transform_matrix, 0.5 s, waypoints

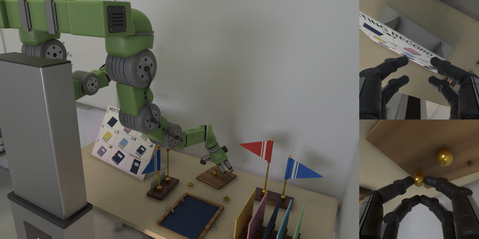R 622 -331 54, 35 -36 -86, 71 70 0, 15, tips 19 -15 146, 18 16 146, -18 6 146, -18 -4 147. L 547 194 334, 0 0 -100, 35 -94 0, 34, tips 18 25 147, 18 -25 146, -18 -25 146, -18 25 146. Base. Camera -584 -751 815, 81 47 -36, 51 -86 2
right matrix: -0.607 0.712 0.353 0.622 0.613 0.702 -0.363 -0.331 -0.506 -0.004 -0.863 0.054; gripper: 0.015; thumb: 0.019 -0.015 0.146; index: 0.018 0.016 0.146; middle: -0.018 0.006 0.146; ring: -0.018 -0.004 0.147
left matrix: 0.935 0.354 -0.001 0.547 0.354 -0.935 -0.001 0.194 -0.001 0.000 -1.000 0.334; gripper: 0.034; thumb: 0.018 0.025 0.147; index: 0.018 -0.025 0.146; middle: -0.018 -0.025 0.146; ring: -0.018 0.025 0.146
base: 0.000 0.000 0.000

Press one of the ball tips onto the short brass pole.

right matrix: -0.222 0.938 0.264 0.668 0.767 0.336 -0.546 -0.366 -0.602 0.082 -0.795 0.202; gripper: 0.001; thumb: 0.019 0.000 0.139; index: 0.018 -0.007 0.136; middle: -0.018 -0.019 0.133; ring: -0.018 0.022 0.132
left matrix: 0.935 0.354 0.000 0.547 0.354 -0.935 0.000 0.194 0.000 0.000 -1.000 0.334; gripper: 0.035; index: 0.018 -0.025 0.147; middle: -0.018 -0.025 0.147; ring: -0.018 0.025 0.147
